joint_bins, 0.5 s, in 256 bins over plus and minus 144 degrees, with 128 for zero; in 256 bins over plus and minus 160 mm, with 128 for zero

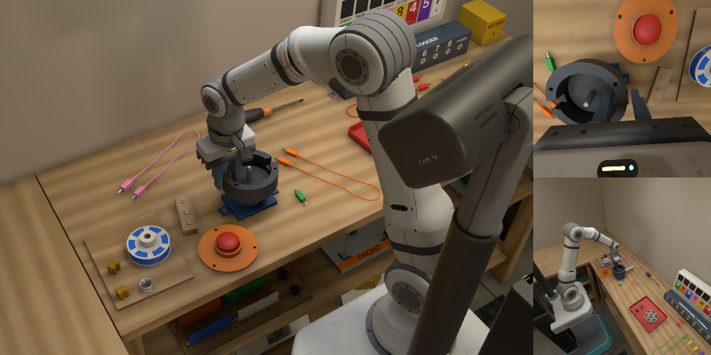R joints -16 20 114 0 46 17, 508 130 948, 0 0 -100, 0 100 0, 30. Torso joints 469. Base. Camera -334 593 1920, 59 -39 -71, -53 -84 2

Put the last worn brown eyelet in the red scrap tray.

128 128 128 128 128 128 1 128 128 128 128
